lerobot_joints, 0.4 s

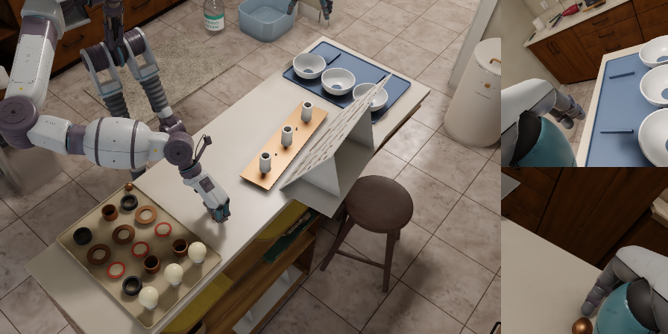R joints 95 41 -87 93 46 -60 58, 831 -139 21, -1 0 -100, 100 9 -1, 18, tips 21 31 153, 23 84 155, 9 54 93. L joints 116 119 -93 137 56 -76 67, 381 612 194, 1 0 -100, -70 -71 0, 119, tips 22 14 152, 34 -130 153, 9 -130 155. Torso joints 489. Camera 1557 -551 1267, -50 38 -78, 60 80 0
{"right_j1.pos": 94.9, "right_j2.pos": 40.8, "right_j3.pos": -86.8, "right_j4.pos": 93.0, "right_j5.pos": 46.4, "right_j6.pos": -59.9, "right_j7.pos": 57.6, "right_grip.pos": 15, "right_thumb_x.pos": 21.4, "right_thumb_y.pos": 31.4, "right_thumb_z.pos": 153.3, "right_index_x.pos": 22.6, "right_index_y.pos": 84.3, "right_index_z.pos": 154.8, "right_middle_x.pos": 8.7, "right_middle_y.pos": 54.4, "right_middle_z.pos": 92.8, "left_j1.pos": 116.5, "left_j2.pos": 119.5, "left_j3.pos": -93.0, "left_j4.pos": 137.2, "left_j5.pos": 55.8, "left_j6.pos": -75.9, "left_j7.pos": 66.6, "left_grip.pos": 100, "left_thumb_x.pos": 21.9, "left_thumb_y.pos": 13.5, "left_thumb_z.pos": 151.6, "left_index_x.pos": 33.9, "left_index_y.pos": -130.1, "left_index_z.pos": 153.4, "left_middle_x.pos": 8.7, "left_middle_y.pos": -129.8, "left_middle_z.pos": 154.8, "t1.pos": 489.3}

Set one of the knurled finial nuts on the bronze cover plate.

{"right_j1.pos": 95.1, "right_j2.pos": 40.9, "right_j3.pos": -86.7, "right_j4.pos": 93.0, "right_j5.pos": 46.7, "right_j6.pos": -60.1, "right_j7.pos": 57.4, "right_grip.pos": 8, "right_thumb_x.pos": 21.4, "right_thumb_y.pos": 36.4, "right_thumb_z.pos": 153.3, "right_index_x.pos": 23.6, "right_index_y.pos": 79.4, "right_index_z.pos": 154.9, "right_middle_x.pos": 8.7, "right_middle_y.pos": 54.5, "right_middle_z.pos": 93.0, "left_j1.pos": 116.5, "left_j2.pos": 119.5, "left_j3.pos": -92.9, "left_j4.pos": 137.2, "left_j5.pos": 55.8, "left_j6.pos": -76.0, "left_j7.pos": 66.6, "left_grip.pos": 100, "left_thumb_x.pos": 21.8, "left_thumb_y.pos": 13.6, "left_thumb_z.pos": 151.5, "left_index_x.pos": 33.1, "left_index_y.pos": -129.6, "left_index_z.pos": 153.3, "left_middle_x.pos": 8.7, "left_middle_y.pos": -129.9, "left_middle_z.pos": 154.8, "t1.pos": 489.1}
